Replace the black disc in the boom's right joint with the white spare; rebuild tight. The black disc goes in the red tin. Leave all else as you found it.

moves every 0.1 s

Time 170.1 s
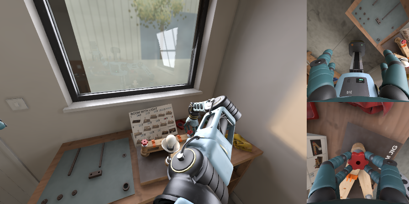C526 R573641403500600500556500417026t519480631i519522631m481522631r481480631e567551334 L416531277500600500546500589112t519566631i519434631m481434631r481566631e438513213

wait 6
R500499498
hold
hold
R500501498
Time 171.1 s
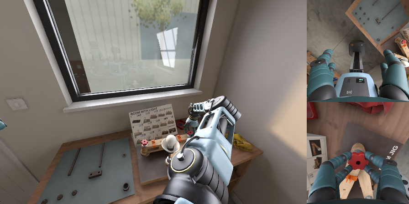C526 R573642403500600500556500417026t519480631i519522631m481522631r481480631e567551334 L416531277500600500546500589112t519566631i519434631m481434631r481566631e438513213

R500503498500502500500
R500503498500511500500
R500501498500523500500
R500499499500541500500
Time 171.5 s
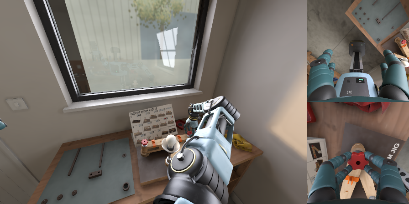C526 R573643403500600500546500411026t519480631i519522631m481522631r481480631e566552335 L416531277500600500546500589112t519566631i519434631m481434631r481566631e438513213

R500499498500555500500
R500499498500564500500
R500499498500567500500
R500499498500568500500e497501503
